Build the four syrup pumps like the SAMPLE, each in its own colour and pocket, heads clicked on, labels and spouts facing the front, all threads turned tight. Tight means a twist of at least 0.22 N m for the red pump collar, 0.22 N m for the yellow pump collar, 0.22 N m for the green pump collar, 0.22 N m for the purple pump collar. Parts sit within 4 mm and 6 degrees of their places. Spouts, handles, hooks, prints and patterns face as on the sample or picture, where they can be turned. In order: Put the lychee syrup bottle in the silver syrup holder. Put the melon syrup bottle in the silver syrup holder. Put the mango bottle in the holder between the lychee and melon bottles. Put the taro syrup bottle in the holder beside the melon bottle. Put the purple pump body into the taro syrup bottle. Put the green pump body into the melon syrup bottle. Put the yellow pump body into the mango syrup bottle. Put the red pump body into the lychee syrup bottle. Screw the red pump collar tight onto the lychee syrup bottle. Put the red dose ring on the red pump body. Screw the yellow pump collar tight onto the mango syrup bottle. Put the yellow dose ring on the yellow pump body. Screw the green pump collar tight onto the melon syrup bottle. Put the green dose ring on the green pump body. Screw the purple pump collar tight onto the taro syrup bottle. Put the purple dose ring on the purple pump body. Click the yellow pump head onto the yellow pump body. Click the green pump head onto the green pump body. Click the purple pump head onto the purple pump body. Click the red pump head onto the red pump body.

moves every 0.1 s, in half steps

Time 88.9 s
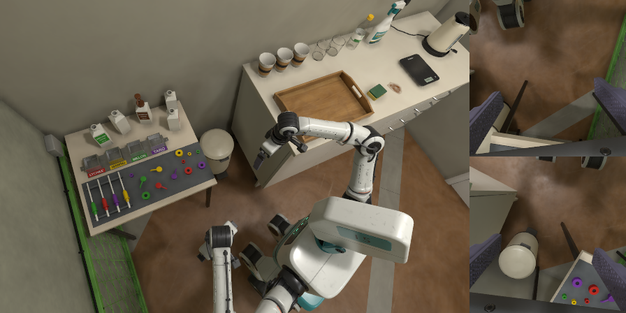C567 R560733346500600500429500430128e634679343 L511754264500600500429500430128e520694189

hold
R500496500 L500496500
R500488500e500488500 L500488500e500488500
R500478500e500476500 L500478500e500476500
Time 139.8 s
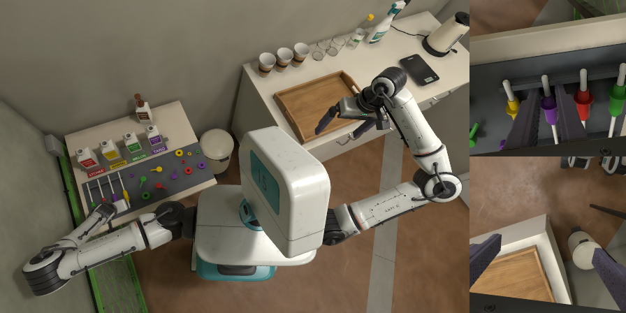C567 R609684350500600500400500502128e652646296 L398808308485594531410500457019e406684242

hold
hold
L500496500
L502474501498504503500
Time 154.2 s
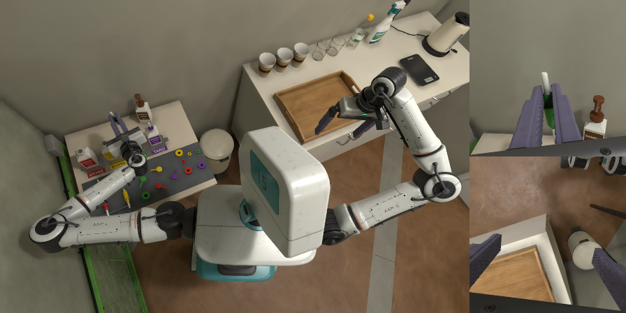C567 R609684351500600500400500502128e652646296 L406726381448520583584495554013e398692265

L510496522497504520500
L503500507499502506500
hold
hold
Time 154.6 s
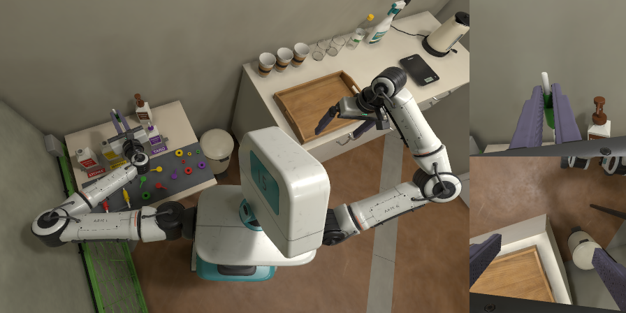C567 R609684350500600500400500502128e652646296 L407726383448517584585501553013e398693269

L498526499500500500500
L498552499499500502500
L500576500
L500594500
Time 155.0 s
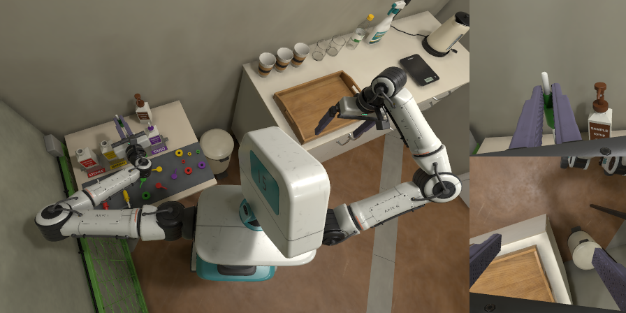C567 R609684350500600500400500502128e652646296 L407739383448517584585501552013e398694273

L500600500
L501592498
L501574498
L502556501
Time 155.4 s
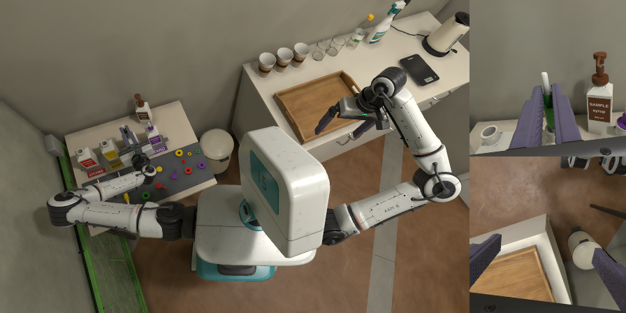C567 R609684350500600500400500502128e652646296 L407757383448517584585501552013e398700283

L500546500
L501542498
L500536500
L500528500e503506518
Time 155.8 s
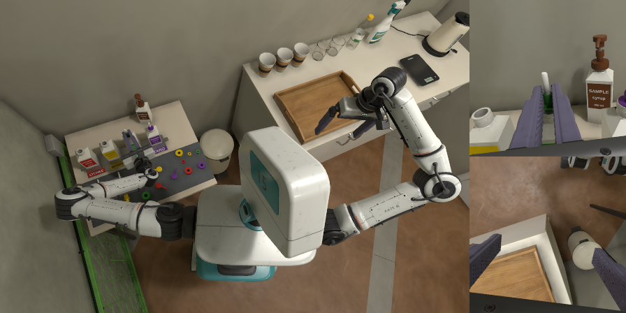C567 R609684350500600500400500502128e652646296 L407766383448517584585501553013e399705288

L500516500
hold
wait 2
L500502500500500500510
L500502500500500500508
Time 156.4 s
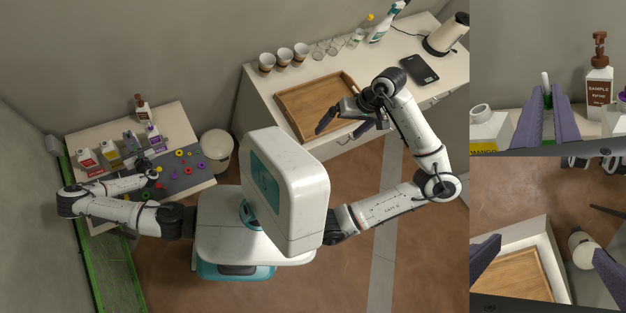C567 R609684350500600500400500502128e652646296 L407767383448517584585501553013e400705290

hold
hold
L502500497
L514496478
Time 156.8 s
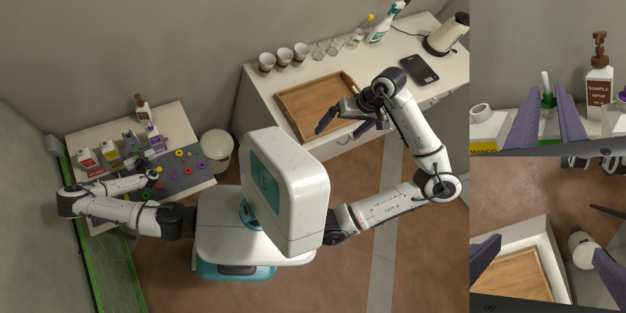C567 R609684350500600500400500502128e652646296 L407767382448517584585501553021e400705290

L525492459499500497500
L528494447506496475500
L524500442512490454500
L518508445516486440500
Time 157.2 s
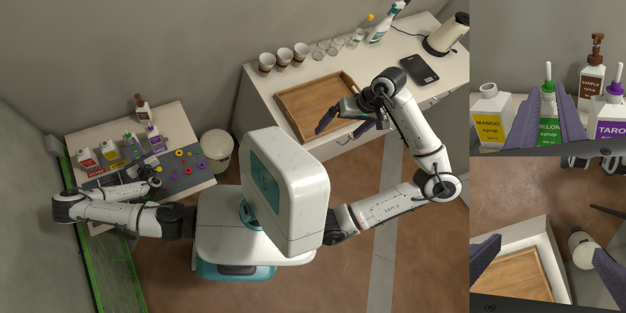C567 R609684350500600500400500502128e652646296 L413766371449523583582483555021e398702284

L510516445518482433500
L506520445519480432500
L503524446519476432500
L502526447518474433500
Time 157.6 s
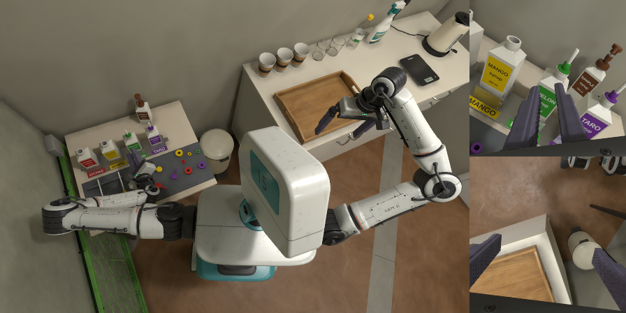C567 R609684350500600500400500502128e652646296 L414770359452537579552439560021e398697276

L500526446516472432500
L499526445515470434500
L499528445514466436500e503472453
L498528447514464436500e506472452
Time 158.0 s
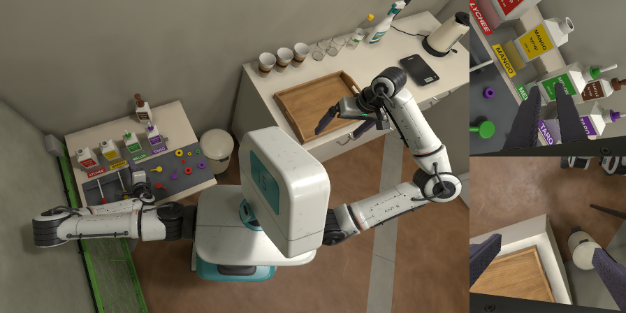C567 R609684350500600500400500502128e652647296 L414776347456551574501418557021e398690267

L498528447513462437500e509474451
L496528446512460439500
L496530446510458438500
L496530446509456440500
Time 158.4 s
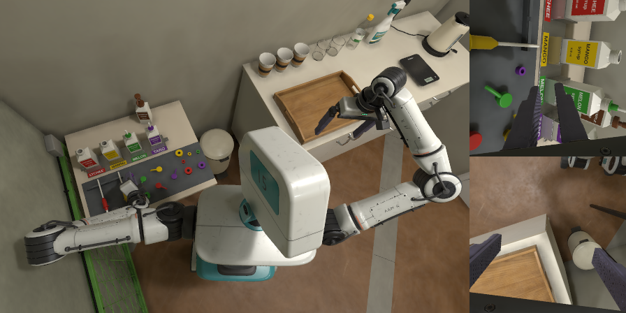C567 R609684350500600500400500502128e652646296 L414783335462564567447426541021e401684256

L495528447509454444500
L494530445506450445500
L495530447506448445500
L495530447504448448500
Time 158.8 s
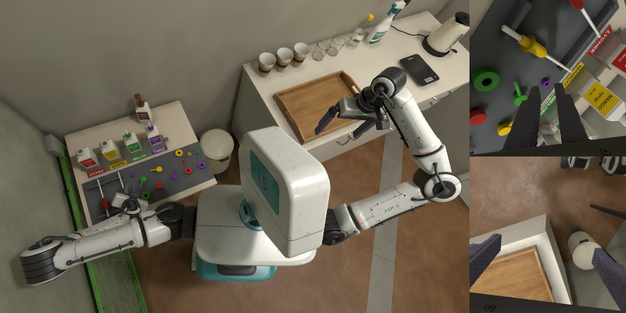C567 R609684350500600500400500502128e652646296 L413789323469575558411456509021e405680246

L493530446503446450500e523492451
L493528446502446452500
L496526450501448456500
L497522463499458467500
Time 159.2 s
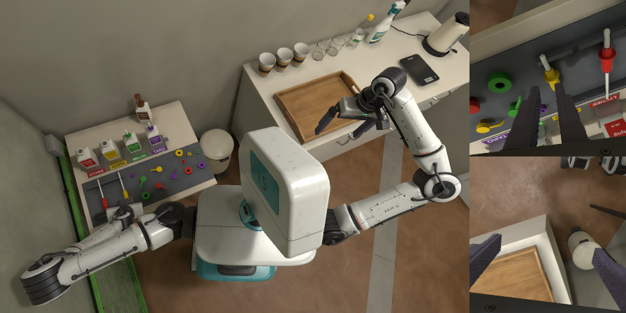C567 R609684350500600500400500502128e652646296 L412795312476584549405491470021e410679237

L497516475499470478500
L498508487499486490500
L498502496499496497500
hold
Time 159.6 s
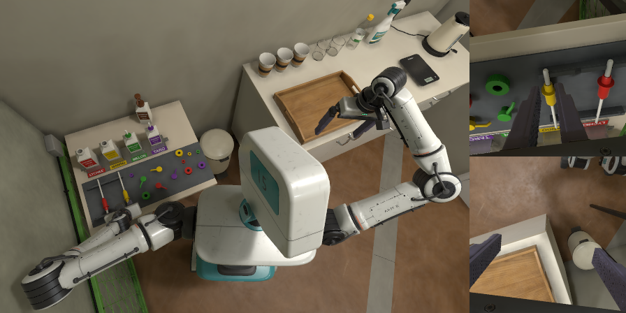C567 R609684350500600500400500502128e652646296 L411798308478587545410500456021e411679235

L500500500
L500500500497502501500
L497502505490502496500
L493508512484500492500
